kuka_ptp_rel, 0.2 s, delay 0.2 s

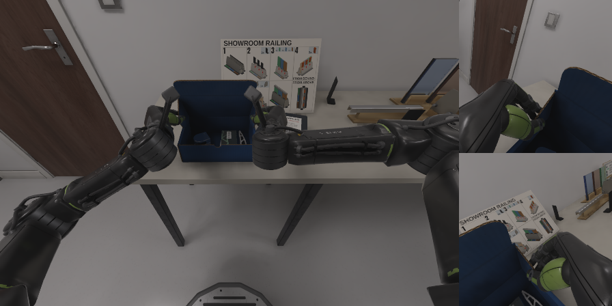R joints 93 31 -96 121 18 -99 162, 554 -80 150, 78 40 -49, 53 -83 16, 0, tips 16 39 124, 21 56 126, 3 51 125, -12 49 120, -28 50 110. L joints 53 35 -51 127 -2 -98 125, 550 154 151, 79 -36 -50, -50 -85 -18, 5, tips 15 -35 125, 20 -58 127, 4 -53 124, -12 -52 121, -28 -51 110. Torso joints 274. Base. Head 0 45. Camera 102 1 446, 71 0 -71, 0 -100 0

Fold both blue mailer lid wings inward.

R: SET_index({index_x -0.1, index_y -1.3, index_z -0.4})
L: PTP_REL {A1 0.68, A2 2.88, A3 2.95, A4 4.55, A5 6.46, A6 -2.10, A7 -4.08}
L: GRIP(62.3)
L: SET_thumb({thumb_x -0.1, thumb_y 3.4, thumb_z 0.4})
L: SET_index({index_x 0.3, index_y -7.2, index_z -1.2})
L: SET_middle({middle_x 0.0, middle_y -10.7, middle_z 0.5})
L: SET_ring({ring_x 0.0, ring_y -7.1, ring_z 0.0})
L: SET_little({little_x 1.0, little_y -7.2, little_z 0.1})
